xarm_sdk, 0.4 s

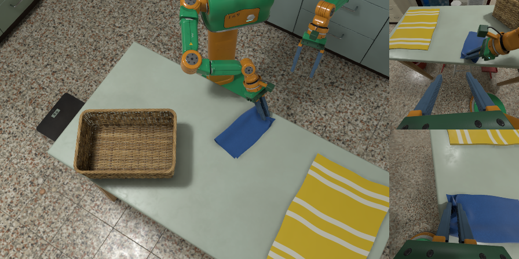R 455 19 816, 54 23 -81, 49 -87 8, 12. L 376 167 960, 53 -37 -76, -57 -82 0, 60. Camera 1056 -362 2274, -39 6 -92, 23 97 -3
right.set_servo_cartesian([455.1, 19.4, 816.4, 174.4, -35.8, 32.9])
right.set_gripper_position(132)
left.set_servo_cartesian([376.4, 167.3, 960.1, 180.0, -40.6, -35.0])
left.set_gripper_position(633)

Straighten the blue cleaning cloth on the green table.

right.set_servo_cartesian([459.2, 12.6, 817.5, 178.0, -35.1, 30.5])
right.set_gripper_position(67)
left.set_servo_cartesian([378.2, 165.9, 959.7, 180.0, -40.5, -35.1])
